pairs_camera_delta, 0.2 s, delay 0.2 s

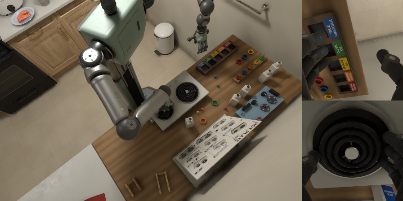R 87 60 1186, 14 38 91, 78 -61 14, 99, tips 0 -60 145, 23 51 146, 0 57 147, -23 51 147. L 335 -383 1236, 13 39 91, -34 -84 41, 73, tips 0 46 145, 23 -45 147, 0 -45 147, -23 -45 147. Base. Camera 1204, -13 -39 -91

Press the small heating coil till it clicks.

R: position x=-1 y=-1 z=-2 rotation rx=+0.1 ry=+0.1 rz=+0.0 grip=+4 thumb thumb_x=+0 thumb_y=-3 thumb_z=+0 index index_x=+0 index_y=+3 index_z=+0 middle middle_x=+0 middle_y=+3 middle_z=+0 ring ring_x=+0 ring_y=+3 ring_z=+0 | L: position x=+0 y=+0 z=+0 grip=+1 thumb thumb_x=+0 thumb_y=+0 thumb_z=-1 index index_x=+0 index_y=+0 index_z=+0 middle middle_x=+0 middle_y=+0 middle_z=+0 ring ring_x=+0 ring_y=+0 ring_z=+0 | base forward=+0 left=+0 turn_left=+0.0
